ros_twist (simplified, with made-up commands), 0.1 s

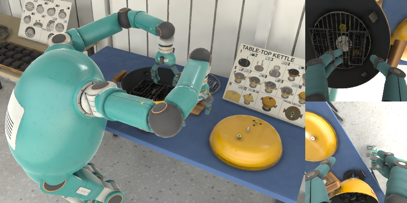R 370 -366 254, -1 1 -100, -100 -3 1, 101, tips 0 -60 145, 12 58 147, -12 58 147. L 427 -72 234, 1 -1 -100, 52 -85 1, 67, tips 0 43 146, 12 -42 147, -12 -42 147. Base. Camera -244 -1122 987, 41 71 -57, 86 -50 -1

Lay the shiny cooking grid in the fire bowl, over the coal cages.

right_twist: {linear: {x: 0.000, y: 0.000, z: 0.000}, angular: {x: 0.00, y: 0.00, z: 0.00}}
right_gripper: {position: 0.102}
right_thumb: {thumb_x: 0.000, thumb_y: 0.000, thumb_z: 0.000}
right_index: {index_x: 0.000, index_y: 0.000, index_z: 0.000}
right_middle: {middle_x: 0.000, middle_y: 0.000, middle_z: 0.000}
left_twist: {linear: {x: 0.000, y: 0.000, z: 0.000}, angular: {x: 0.00, y: 0.00, z: 0.00}}
left_gripper: {position: 0.068}
left_thumb: {thumb_x: 0.000, thumb_y: 0.000, thumb_z: 0.000}
left_index: {index_x: 0.000, index_y: 0.000, index_z: 0.000}
left_middle: {middle_x: 0.000, middle_y: 0.000, middle_z: 0.000}
cmd_vel: {linear: {x: 0.021, y: 0.010}, angular: {z: 0.26}}
